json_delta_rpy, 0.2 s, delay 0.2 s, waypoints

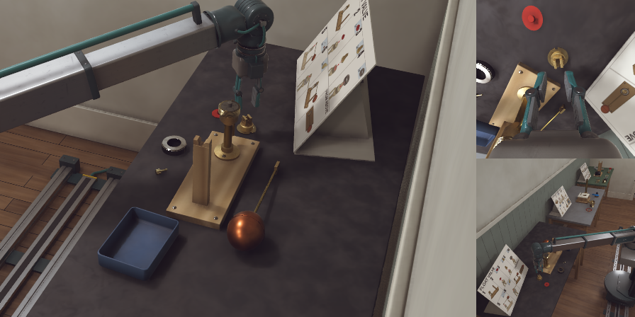R 738 666 89, 0 0 -100, 80 60 0, 29. Camera 1102 -753 1092, -20 75 -63, 95 30 5

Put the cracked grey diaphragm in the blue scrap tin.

{"arm": {"position": {"x": 2.9, "y": -33.6, "z": 40.5}, "rotation": {"roll": 0.0, "pitch": 0.0, "yaw": -12.3}}}
